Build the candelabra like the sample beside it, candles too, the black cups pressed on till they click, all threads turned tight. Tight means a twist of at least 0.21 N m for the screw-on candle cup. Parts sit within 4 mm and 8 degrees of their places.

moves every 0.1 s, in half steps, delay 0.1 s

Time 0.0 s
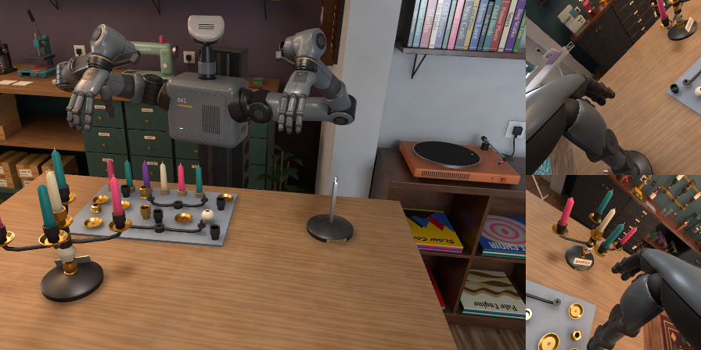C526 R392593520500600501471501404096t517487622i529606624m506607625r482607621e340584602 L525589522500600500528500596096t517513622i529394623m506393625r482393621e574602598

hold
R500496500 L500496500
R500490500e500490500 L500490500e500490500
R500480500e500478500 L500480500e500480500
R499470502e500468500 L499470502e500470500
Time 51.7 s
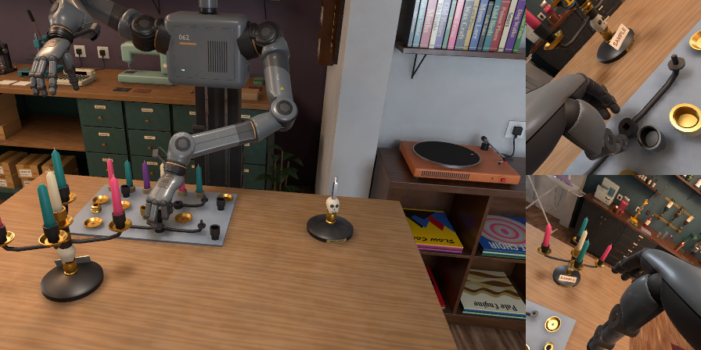C526 R368574526512598484483486402096t517487622i529606623m506607625r482607621e333520642 L436662501500600500535500594036t517479623i526426625m506426624r487460566e521601572

L492524504t500501500
L497514501
hold
hold
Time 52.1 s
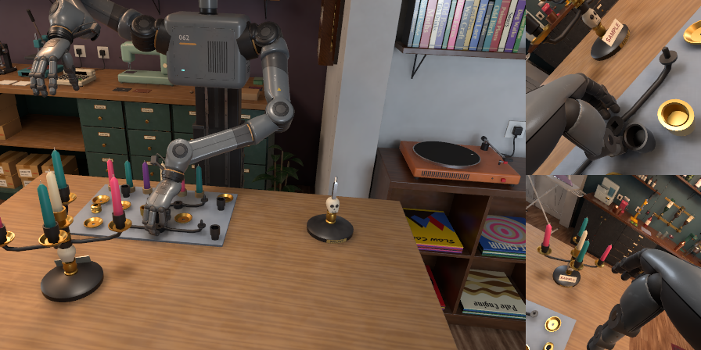C526 R368574526512598484483486402096t517487622i529606623m506607625r482607621e333520642 L434666501500600500535500594038t517480624i526426625m506426624r487460567e518602572

hold
Lt500495500i499506500m500505500
hold
Lt500495500i499506500m500505500
Lt500495500i499506500m500505500
Lt500501500i499506500m500505500
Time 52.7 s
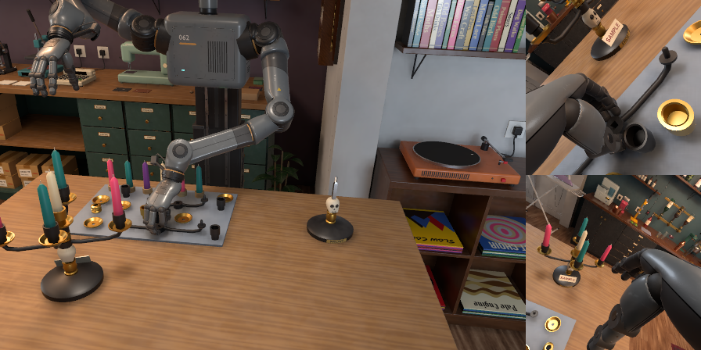C526 R368574526512598484483486402096t517487622i529606623m506607625r482607621e333520642 L434666501500600500535500594027t517476624i525433625m506431624r487460567e518602572

Lt500501500i500501500m500505500
Lm500505500
Lt500498499i500502499m500500499
Lt501490498i499507499m500502499r500500499
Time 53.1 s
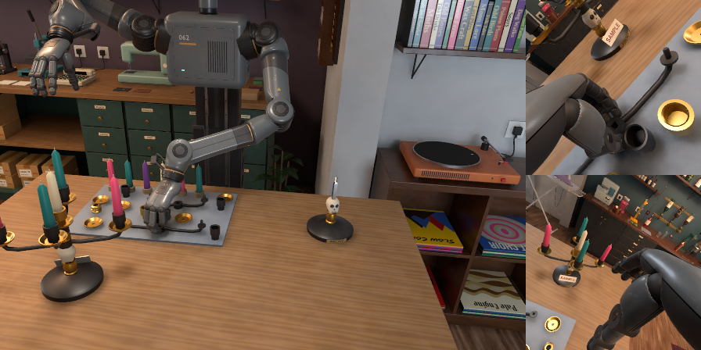C526 R368574526512598484483486402096t517487622i529606623m506607625r482607621e333520642 L434666501500600500535500594025t517477624i525435625m506436625r487460567e518602572

Lt501483496i499510498m500506498r500500497
Lm500506498
Lr500500497
L503490499t502485497r500500497
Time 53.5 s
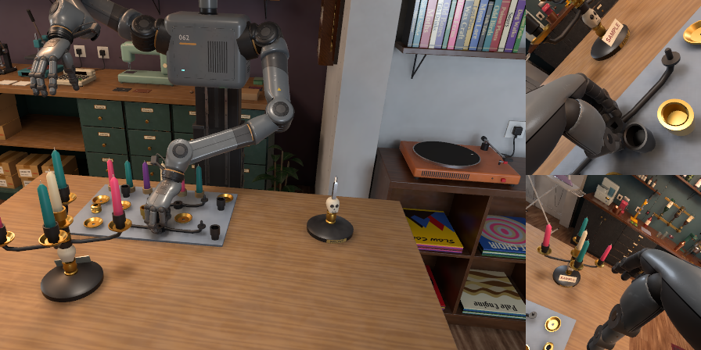C526 R368574526512598484483486402096t517487622i529606623m506607625r482607621e333520642 L434666501500600500535500594022t516475623i525437625m506436624r487460564e518602572

L505472498r500500497
L518450496t503484496r500500497
L541434493500498500500t503483495i499510496m500507497r500500497
L561430494500496500500t503481495i499511496m500508497
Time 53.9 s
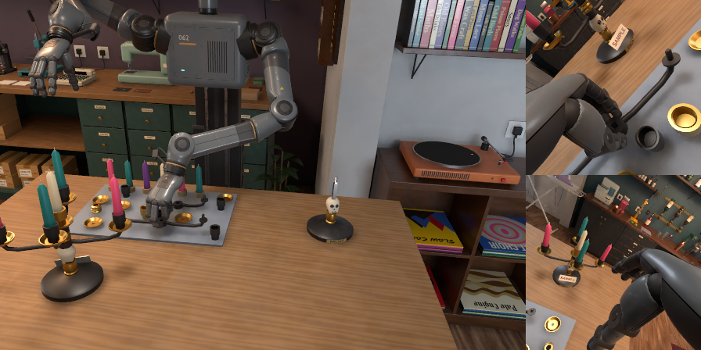C526 R368574526512598484483486402096t517487622i529606623m506607625r482607621e333520642 L438657500500600500534500594022t517475623i525436625m506436624r487460560e524600571

L578428496500496500500t502480494r500499498e571472502
L590432498500496500500r500499498e580468509
L595440502502494501500e579470517
L598446505503494499500e579470524
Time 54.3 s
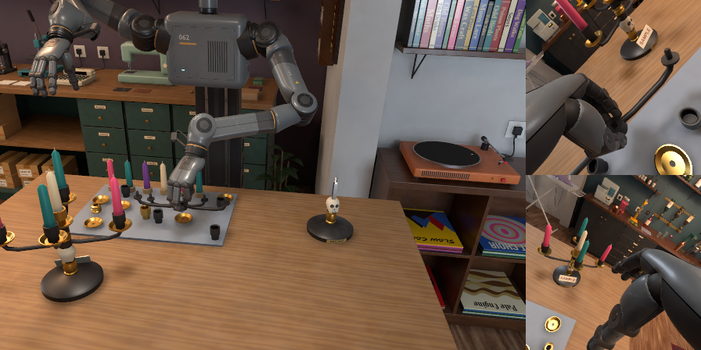C526 R368574526512598484483486402096t517487622i529606623m506607625r482607621e333520642 L454645500500600499531501595021t516474623i525436625m506436624r487459558e536595573

L600450506501494498500t503481495r500499499e577466527
L602454506500494500500e577462535
L606458508500492500500e575458541
L606460508501492498500e570452542
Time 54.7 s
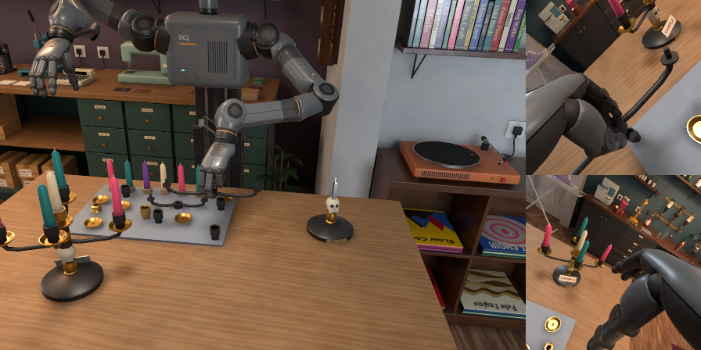C526 R368574526512598484483486402096t517487622i529606623m506607625r482607621e333520642 L476634501499600500526501596022t516474623i525436625m506436624r486458556e553588579

L605464509501494498500
L605464509500494500500
L606468512502494501500
L606468512503492499500
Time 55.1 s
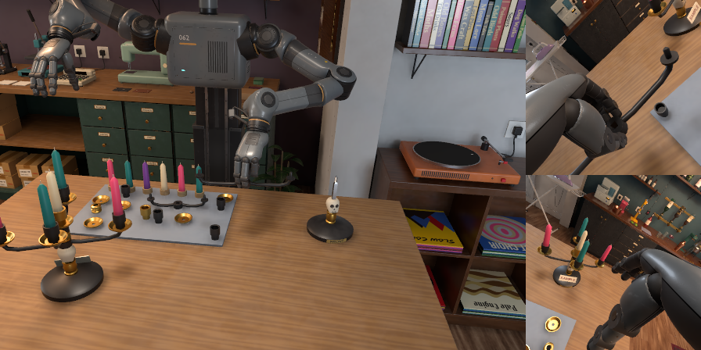C526 R368574526512598484483486402096t517487622i529606623m506607625r482607621e333520642 L498627503500600499522501598022t517474623i525436625m506436624r486458556e567578590

L606470512501492498500
L606472512500494500500e540412556
L606474512500494500500
L608476513500492500500
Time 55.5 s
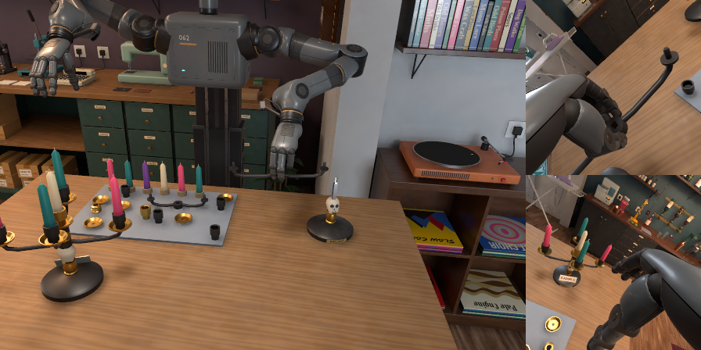C526 R368574526512598484483486402096t517487622i529606623m506607625r482607621e333520642 L522621506500600500517500599022t517474623i525436625m506436624r486458556e577562602

L607480515501492498500
L607482515501494498500
L607484515500494500500
L601488514500494500500
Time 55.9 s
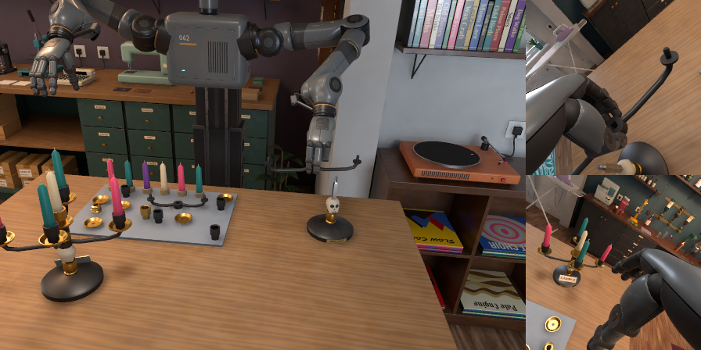C526 R368574526512598484483486402096t517487622i529606623m506607625r482607621e333520642 L548616510500600500511500599022t517474623i525436625m506436624r486458556e578533613

L589494512
L569506509501496498500
L542520508
L519520507
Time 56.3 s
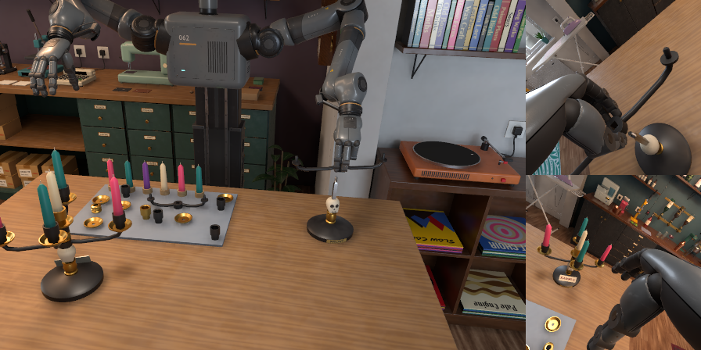C526 R368574526512598484483486402096t517487622i529606623m506607625r482607621e333520642 L562617512500600500509500600022t517474623i525436625m506436624r486458556e575524614

L508510503
L500500500
hold
hold
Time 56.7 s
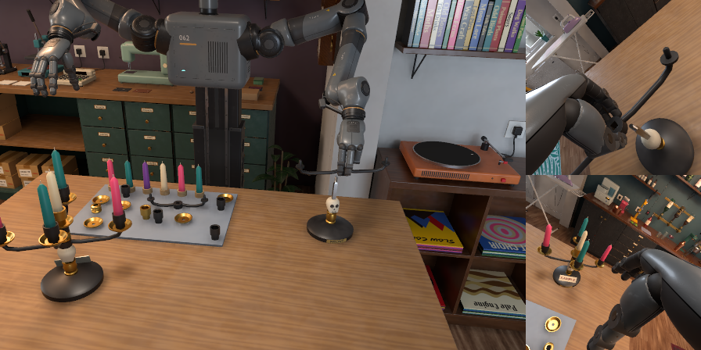C526 R368574526512598484483486402096t517487622i529606623m506607625r482607621e333520642 L564619512500600500508500600022t517474623i525436625m506436624r486458556e576526614

hold
hold
L496500501
L491500501497498501500
L489500502496498501500
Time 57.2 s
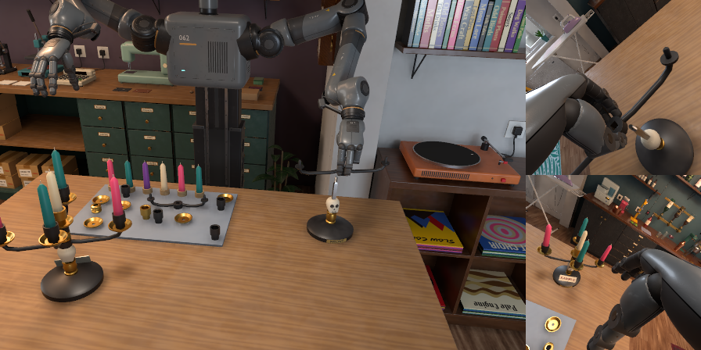C526 R368574526512598484483486402096t517487622i529606623m506607625r482607621e333520642 L563619512500600500508500600022t517474623i525436625m506436624r486458556e576526614

L489500502496500499500
L489502502496500499500
L489504502
L493508502
